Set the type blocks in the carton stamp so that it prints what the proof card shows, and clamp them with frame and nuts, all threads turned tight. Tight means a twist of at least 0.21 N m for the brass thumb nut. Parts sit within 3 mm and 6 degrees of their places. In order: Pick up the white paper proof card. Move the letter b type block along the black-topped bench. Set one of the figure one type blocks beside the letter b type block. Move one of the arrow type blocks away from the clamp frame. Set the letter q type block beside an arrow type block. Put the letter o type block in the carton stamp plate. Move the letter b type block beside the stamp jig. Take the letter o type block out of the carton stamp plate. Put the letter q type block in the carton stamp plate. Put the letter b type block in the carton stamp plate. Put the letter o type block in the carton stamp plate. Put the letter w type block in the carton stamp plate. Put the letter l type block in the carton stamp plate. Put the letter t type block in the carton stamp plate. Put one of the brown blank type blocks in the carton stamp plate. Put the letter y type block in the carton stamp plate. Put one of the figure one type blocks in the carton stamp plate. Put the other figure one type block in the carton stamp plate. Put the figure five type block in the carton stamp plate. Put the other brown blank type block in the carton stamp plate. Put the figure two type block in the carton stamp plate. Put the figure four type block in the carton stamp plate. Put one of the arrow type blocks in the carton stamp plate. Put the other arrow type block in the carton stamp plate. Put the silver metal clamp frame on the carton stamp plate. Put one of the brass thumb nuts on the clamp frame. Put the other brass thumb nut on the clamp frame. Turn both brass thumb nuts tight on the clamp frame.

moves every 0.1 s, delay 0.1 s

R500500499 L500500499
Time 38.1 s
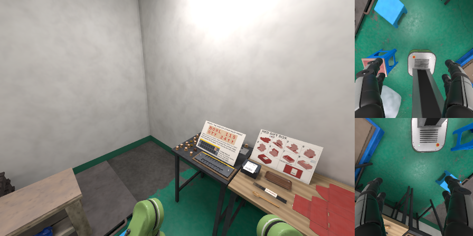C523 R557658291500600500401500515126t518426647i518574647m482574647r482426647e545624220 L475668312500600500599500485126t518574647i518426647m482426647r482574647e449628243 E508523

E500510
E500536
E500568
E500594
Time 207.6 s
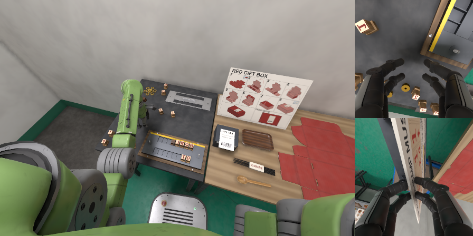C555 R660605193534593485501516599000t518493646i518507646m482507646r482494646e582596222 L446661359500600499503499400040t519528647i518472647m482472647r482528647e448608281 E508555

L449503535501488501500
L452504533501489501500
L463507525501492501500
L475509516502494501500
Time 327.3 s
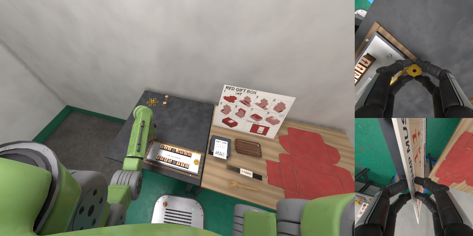C555 R660604193534593485501516599000t518493646i518507646m482507646r482494646e581594222 L456692343499600501459498591004t520510646i518490646m482492645r482509646e450634266 E508555

L502510470
L501507485
hold
Li500499500
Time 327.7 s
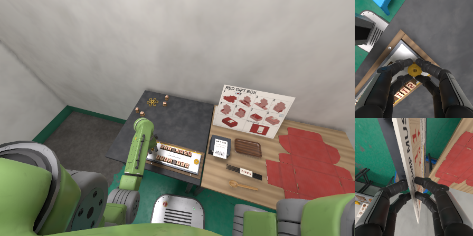C555 R660604193534593485501516599000t518493646i518507646m482507646r482494646e581594223 L458695330500600501459499591004t520510646i518490647m482490646r482510646e449636253 E508555

hold
hold
hold
L499502498
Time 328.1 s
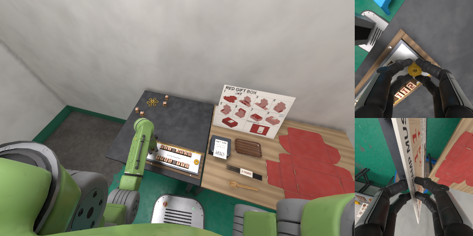C555 R660604193534593485501516599000t518493646i518507646m482507646r482494646e581594222 L458695330500600500459500591005t520510647i518489647m482490646r482510646e449636253 E508555

L500505498
L500505499
L499504500
hold
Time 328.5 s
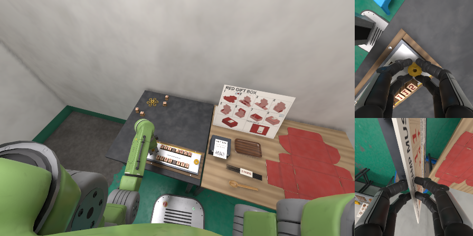C555 R660604193534593485501516599000t518493646i518507646m482507646r482494646e581594222 L459697329500600500459500591005t520511647i518489647m482490646r482510646e449636253 E508555

L498502499
L498503499
L499503500
hold
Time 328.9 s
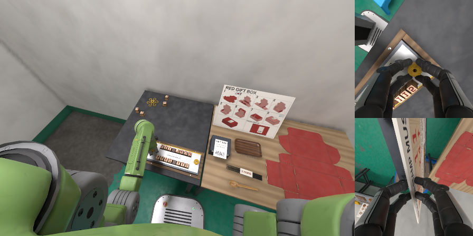C555 R660604193534593485501516599000t518493646i518507646m482507646r482494646e581594222 L458698329500600500459500591005t520511647i518489647m482490646r482510646e449636253 E508555

hold
hold
L499502500
L498503500
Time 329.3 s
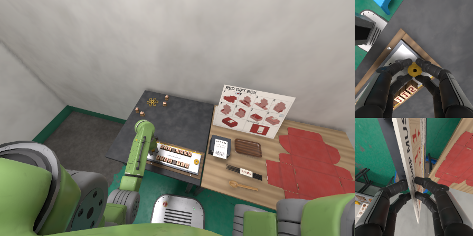C555 R660604193534593485501516599000t518493646i518507646m482507646r482494646e581594222 L459698329500600500459500591005t520511647i518489647m482490646r482510646e449636253 E508555

L498502500
L499502500500504500500
L499501500500524500500
L498500500500545500500
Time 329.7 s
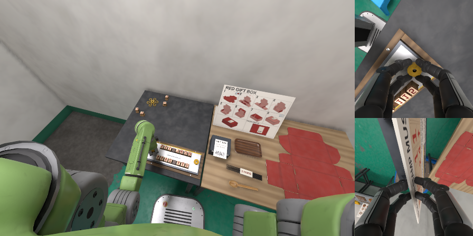C555 R660604193534593485501516599000t518493646i518507646m482507646r482494646e581594222 L459699329500600500473500596006t519510646i518489647m482490646r482510646e449637253 E508555

L498500500500555500500
L498500500500553500500
L498501500500533499500
L499500500500512499500
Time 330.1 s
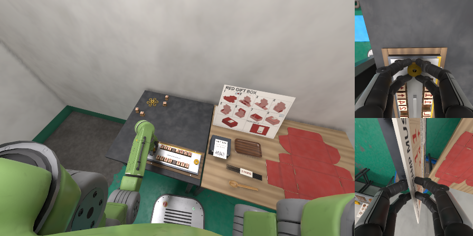C555 R660604193534593485501516599000t518493646i518507646m482507646r482494646e581594222 L458699329500600500541500591005t519510646i518488647m482490646r482510646e449638253 E508555

L499500500
hold
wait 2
Lt499502500m500499500r500501500
Lt499505501i500497500m500496501r500504501
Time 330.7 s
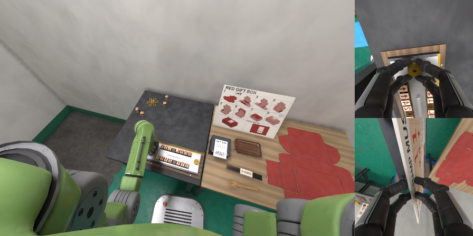C555 R660604193534593485501516599000t518493646i518507646m482507646r482494646e581594222 L458699329500600500543500590006t519510646i518488647m482489646r482510646e449638253 E508555

Lt499509501i500493500m500492501r500508501
Lt499509501i500492500m500491501r500509501
Lt499507500m500493500r500508500
Lr500504500
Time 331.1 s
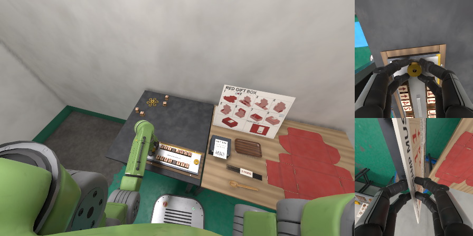C555 R660604193534593485501516599000t518493646i518507646m482507646r482494646e581594222 L458699329500600500543500590022t518519647i518482647m482481647r482519647e449638253 E508555

hold
Lt500499500
L499495500t500499500
L499486500
L498478499
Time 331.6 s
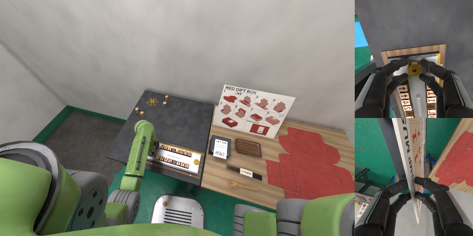C555 R660604193534593485501516599000t518493646i518507646m482507646r482494646e581594222 L458697329501600500543500590023t518520647i518480647m482480647r482520647e449637253 E508555

L498474499
L498478500
L499490500
Rt501525484m499466478
